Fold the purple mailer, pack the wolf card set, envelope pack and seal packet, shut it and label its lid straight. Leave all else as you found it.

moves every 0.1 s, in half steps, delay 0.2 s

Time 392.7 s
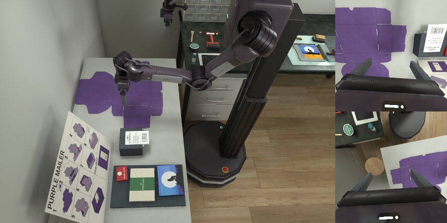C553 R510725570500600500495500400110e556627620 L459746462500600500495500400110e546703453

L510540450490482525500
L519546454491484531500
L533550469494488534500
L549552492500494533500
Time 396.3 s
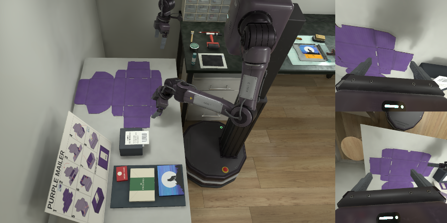C553 R497731546485598485530490405110e547642615 L492773465458590508504510401110e588708409

R473502424485482520500e496566483
R474502428485488520500e502570483
R472502437486492520500e506570482
R470500446486494520500e512570481
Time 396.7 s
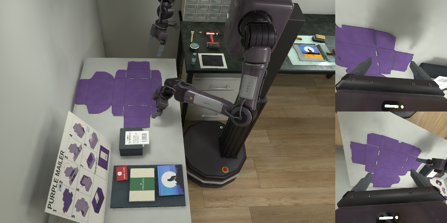C553 R490732529475593472545485412110e545655612 L492773465458590508504510401110e588708409

R470502456488498517500e520576481
R471504468489504515500e526574479
R472508480489506515500e532570480
R472514495493510512500e538570480
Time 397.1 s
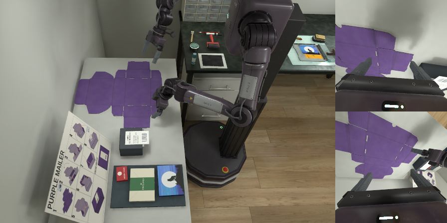C553 R483733517464585462551484416110e548671608 L492773465458590508504510401110e588708409

R476522510494514508500e542566479
R481528521495516505500e546560478
R486536533499518502500e550558479
R490546544500520500500e552554477
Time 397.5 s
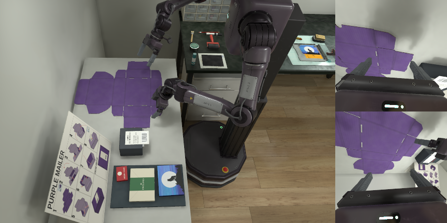C553 R477736515454579460546483413110e556686603 L492773465458590508504511401110e588708409

R499550552501520498500e554546478
R506556558505520495500e554540478
R513558561504520493500e552536479
R521560565506520490500e553530480
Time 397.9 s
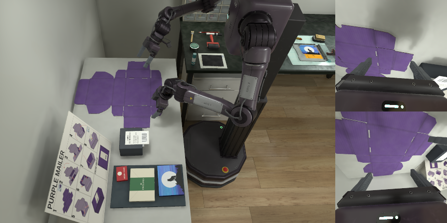C553 R474746525449579466534482407110e568697599 L492773465458590508504510401110e588708409

R526558563508518490500e549524481 L502498500
R530556561508516490500e546520484
R533552556506514490500e542516485
R534544551506514490500e536512489
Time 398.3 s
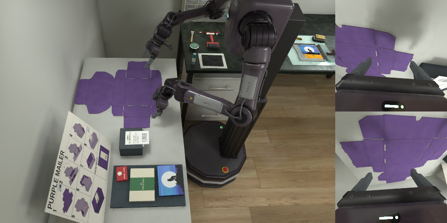C553 R478759539451584477519485403110e580704595 L492773465458590508504511401110e588708409

R532538544506512490500e529510491
R527530534504508493500e523508492
R521522526505506495500e517504494
R515514517e509502496
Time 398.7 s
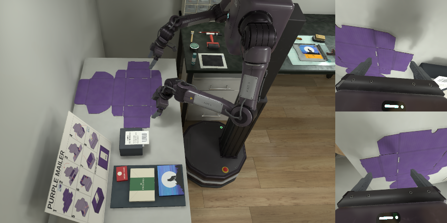C553 R485770550456589486508488401110e588707592 L493773465458590508504510401110e588708409

R508504508
hold
R502498500
hold
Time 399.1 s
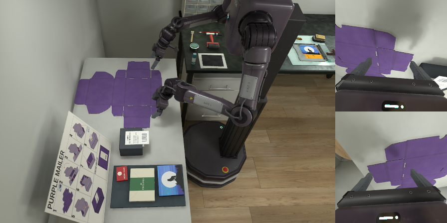C553 R488774554458590489505490401110e591707592 L492773465458590508504510401110e588708409

hold
hold
hold
R502496500
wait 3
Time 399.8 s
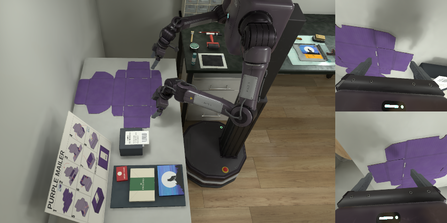C553 R488773554458590489505490401110e591707592 L492773465458590508504510401110e588708409

R504516499500500500460 L504516501500500500460
R506532500500500500460 L507532502500500500460
R506536500500500500460 L507536502500500500460
R506536500 L505536503
R506536500500500500460 L505536503500500502460
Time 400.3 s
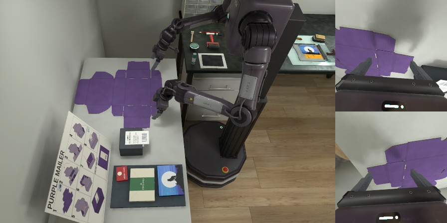C553 R489777554458590489505490401110e592707592 L493777465458590508505510401110e587708409

R506536499500500500460 L507534502500498502460
R504528499500500500468 L507528502500500500472
R503518497 L503520503
R503516497 L500516502
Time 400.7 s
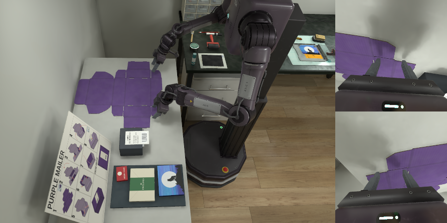C553 R489785554458590489505489401058e591708591 L494785466457590507505511401053e586708410

R503514497 L500514502
R502508500
L502504501
L502504501500500500500
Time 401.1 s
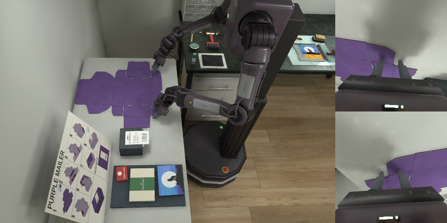C553 R490789554458590488505489401040e591708590 L494789466458590507505510401040e585708411

hold
hold
R502502491 L502502510
R502502483 L501502518
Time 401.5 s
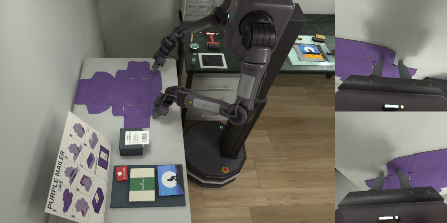C553 R490789554458590489505490401040e590708590 L494789466457590507505510401040e585708411

R504500476 L500502525
R504500474 L499500521
L500500515
R503498489 L505498511
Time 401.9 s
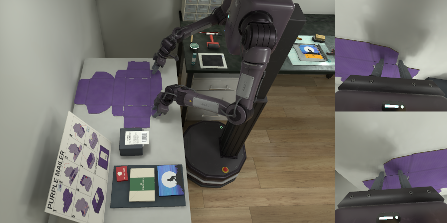C553 R490789551458590489504490401040e590709589 L494789469457590506505509401040e584709412

R518498491498496500500 L522498515504500501500
R536498495 L545498515504498501500
R544498495496494501500 L560498518504498501500e522492482
R546498495496494501500 L562498517504496501500e518492483
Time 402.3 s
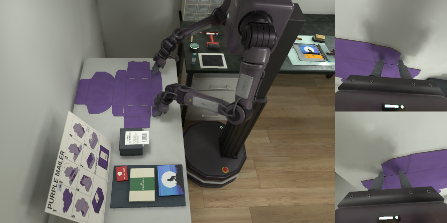C553 R491789551458590490505491401042e591709590 L495789470457590505506509401042e584709412

R544498495498494499500 L558498516504496501500
R542498494498494499500 L553500515504496499500
R542498494496494501500 L553498515502496500500
R540500494496494501500 L553498515
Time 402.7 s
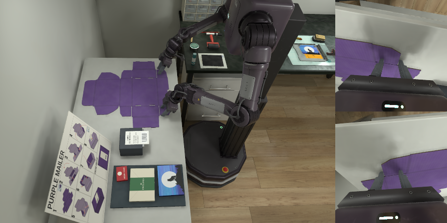C553 R500789552459590489508491401042e598706594 L507789471457590504509509401042e589707408

R527498493 L536498513504500501500
R512494491 L515496511
R503488489492498500500 L504488509506500500500
R503482489489498499500 L501478510511500501500
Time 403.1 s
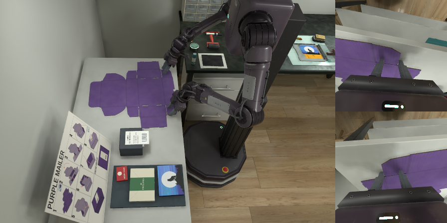C553 R507789553459590487511491401042e603704597 L516789472457590503512509401042e592706405

R505472486485498498500 L499470513517500502500
R506462482479498497500 L500462516521502503500
R506458474477498498500 L502454524524502504500
R508456467474498496500 L502454531526500504500e518490489
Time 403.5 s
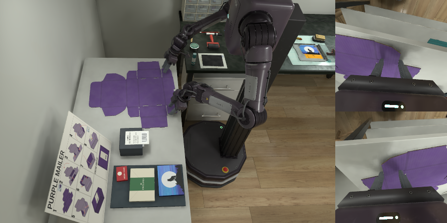C553 R507785553460590482511486402042e604703598 L516786473457590508512514402042e595704404

R508460459472498497500 L500458541528500503500
R510466450474498496500 L498464548528502503500
R510474442477498498500 L496472559523502502500
R511488437481500497500 L495486563519502501500
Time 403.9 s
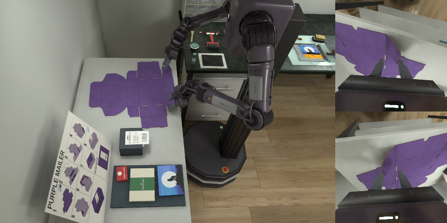C553 R507776548461586468511470405042e605703598 L516776477454586522512530405042e599702401

R511502435 L496502567
R510516435495498497500 L495516563
R510532440 L496532559
R508542450 L496544549
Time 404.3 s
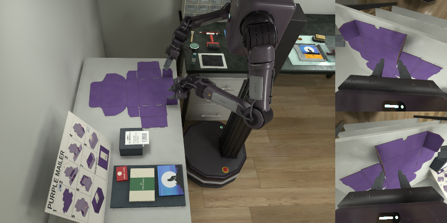C553 R509770536461582458510459409039e605705595 L514770489452582533510542410038e599705406

R505540462 L495540536
R507544480 L502544518
R506542492 L505542505e490504511
R504534499 L504534499
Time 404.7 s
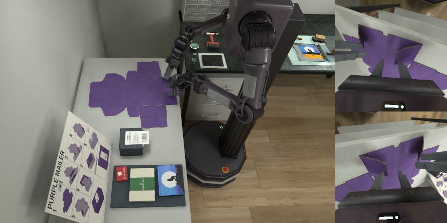C553 R510778525463582457511458410040e605708589 L512778500454582533510542410040e595710415

R502520500 L501522498
R500502502 L501504498
R500478508502500500500 L502478491498500499500
R499452519504500501500e502488522 L503452481496500499500
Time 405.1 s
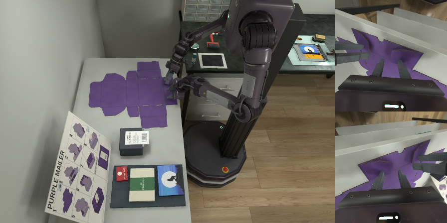C553 R510785524463582457511458410039e604709587 L513785501453582533510542410039e594711417

R497440536506500500500e502482532 L505440464494500500500
R493440553508500500500e499482535 L507440445494500500500
R479452573509500502500 L496450420491500498500
R462466588511500501500 L484466403487500499500
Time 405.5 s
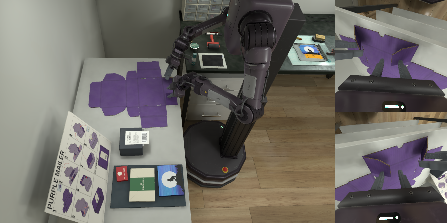C553 R510777529462583460511461409040e605707591 L513777496454583530511539409040e595709412

R445486592515500500500 L470488396485500500500
R437504592517500502500 L459504397485500498500e491482471
R434514589517500502500 L456514398483500498500
R434516589517500502500 L456516398483500498500
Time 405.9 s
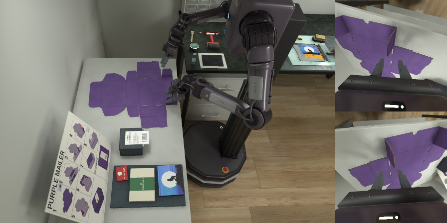C553 R502769547461586467511469406040e600703598 L510769477454586523511531406040e599703403

R436516588517500502500 L458518397483500498500
R442514581517500502500 L461516405483500498500
R465508550511500501500 L477508440
R490500517 L493502479
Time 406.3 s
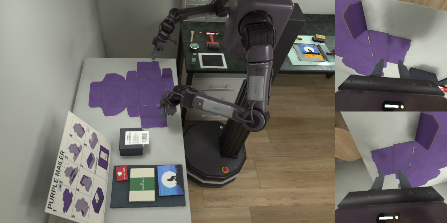C553 R487773567460589478511481402040e588702600 L500773454456589512511519402040e595700398

R502498501
hold
hold
hold
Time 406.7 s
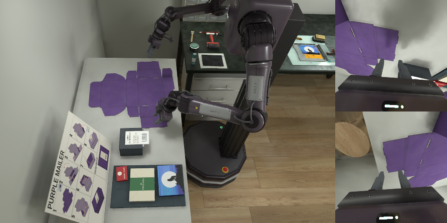C553 R482774574460590482512486402040e584701601 L496774446457590508511515402040e593699397

R500500498 L500500502
L501502504
hold
L502498500
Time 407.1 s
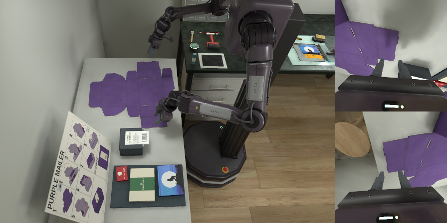C553 R482774573460590482512486402040e584701601 L497774447457590508511514402040e593700397

hold
hold
R487520499504500501500 L489522497496500499500
R475544500507500502500 L476544494494500500500
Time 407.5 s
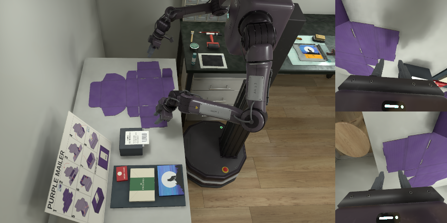C553 R482774573460590482512486402040e584701601 L497774447457590508511514402040e593700397

R479554499504500501500 L476554496494500500500
R489552499 L487552499
R500544494 L499542502
R504530493 L503530505
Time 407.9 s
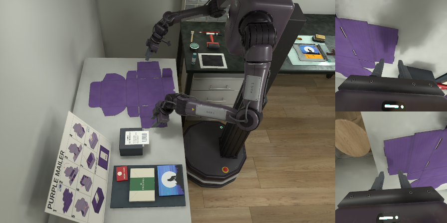C553 R478782574459590485512489401040e580703597 L492782446457590505511511401040e589702400

R507514486 L503516514
R504502483 L501504518
R504502476 L498502525
R504502474500500500500 L497502530e486506510
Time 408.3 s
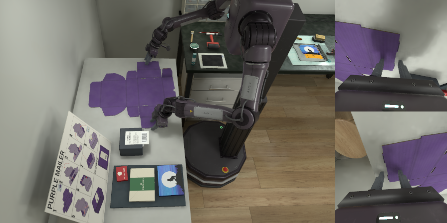C553 R478789572459590485511489401040e579704595 L492789447457590504512510401041e587704403

R503500481 L498500523
R504494483 L501494518
R504488483 L501488520
R503482481498498500500 L501480520504502501500
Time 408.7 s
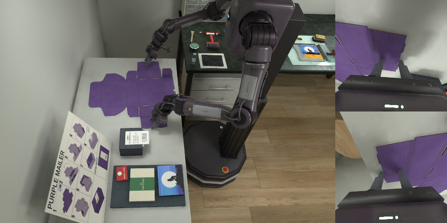C553 R478789569459590487511491401043e579705594 L492789450457590502512508401043e585705404

R505476478504498501507 L502474522496502501507
R506474474513498501500 L500472525487502499500
R507472469521496503500 L500470531481502499500
R505472464525496502500 L497466536477502498500
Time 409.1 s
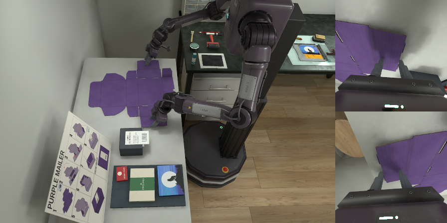C553 R478786569458591491510495401043e580704595 L491786450458591499513504401043e585704404

R506472457523498502500 L497468544477504498500
R506474451519498503500 L496470550479504499500
R509480444515496502500 L495476555485502500500
R509488444511496501500 L495486555491502498500
